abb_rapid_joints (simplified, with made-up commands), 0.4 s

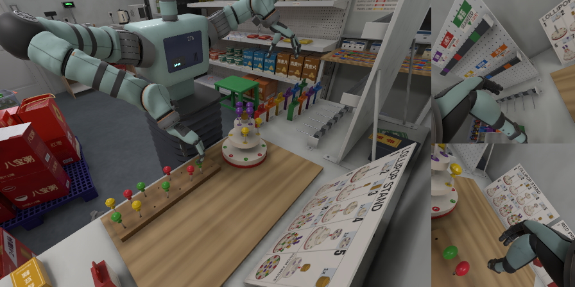R joints 106 85 -125 129 51 -41 88, 429 -269 175, -1 -1 -100, 97 26 -1, 40, tips 12 13 105, 18 65 106, 3 66 105. L joints 111 74 -84 130 117 -115 147, 420 201 357, 0 0 -100, -87 -50 0, 81, tips 13 10 103, 18 -89 104, 3 -90 105. Torso joints 295. Base. Camera 838 -525 577, -60 52 -61, 69 72 -7
T_ROB_R: MoveAbsJ [105.5,85.3,-124.7,129.1,51.3,-40.6,88.3], v10, fine, tool0;
T_ROB_R: g_MoveTo 39.6;
T_ROB_R: Set_thumb [12.4,13.3,104.9];
T_ROB_R: Set_index [17.9,65.3,105.5];
T_ROB_R: Set_middle [3.1,65.7,105.1];
T_ROB_L: MoveAbsJ [111.1,73.7,-83.9,130.2,117.5,-115.2,146.6], v10, fine, tool0;
T_ROB_L: g_MoveTo 80.6;
T_ROB_L: Set_thumb [12.7,10.3,103.3];
T_ROB_L: Set_index [17.8,-89.0,104.3];
T_ROB_L: Set_middle [3.4,-89.5,105.2];
Set_torso [294.8];
Set_base [0.0,0.0,0.0];

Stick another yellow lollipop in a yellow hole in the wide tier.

T_ROB_R: MoveAbsJ [95.8,95.6,-121.9,127.9,46.8,-44.4,84.6], v300, fine, tool0;
T_ROB_R: g_MoveTo 39.7;
T_ROB_R: Set_thumb [12.5,13.8,104.9];
T_ROB_R: Set_index [17.8,65.4,105.5];
T_ROB_R: Set_middle [3.1,65.8,105.0];
T_ROB_L: MoveAbsJ [110.8,73.6,-84.0,130.2,117.1,-115.1,146.6], v10, fine, tool0;
Set_torso [296.3];
